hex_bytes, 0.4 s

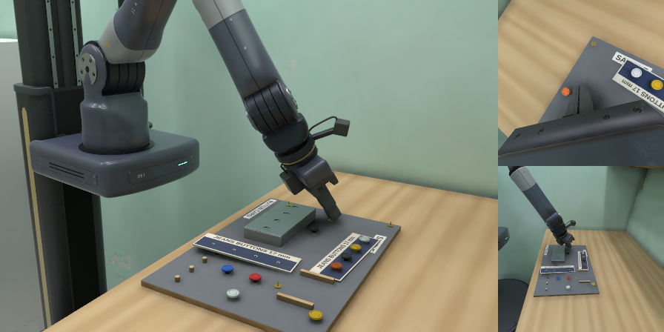R 153 327 810, 52 84 16, 28 0 -96, 1. Camera 355, 0 29 96, 100 -2 0

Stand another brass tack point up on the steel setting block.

8207E06587C880A820FFF
